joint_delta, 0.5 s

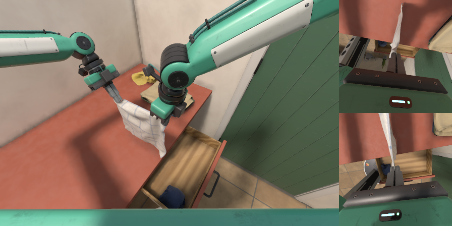R joints 135 15 -119 123 117 -49 35, 413 15 1092, 10 15 -98, 82 -57 0, 2. L joints 117 48 -121 99 136 -73 93, 542 209 1073, -28 -41 -87, 83 -55 0, 2. Torso joints 655. Base. Head 0 48. Camera 134 2 1444, 67 0 -75, 0 -100 0

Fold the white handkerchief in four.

R437534450476465526442498 L421434529417485492499498 T501 B500500500 E500500
